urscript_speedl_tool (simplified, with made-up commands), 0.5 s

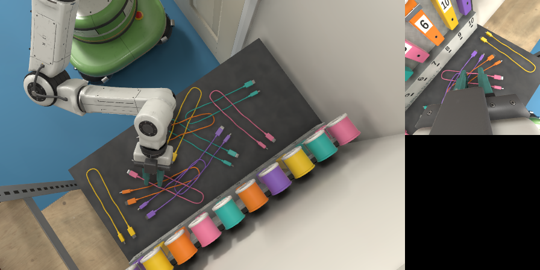R -133 990 -29, -9 75 -66, -99 0 14, 26. Base. Camera 1124, 0 100 10, 100 0 0

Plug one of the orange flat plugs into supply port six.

speedl(in_tool([-0.001, 0.039, 0.071, -0.44, -0.13, 0.52]), a=5)
rq_move(184)
set_base([0.000, 0.000, 0.000])
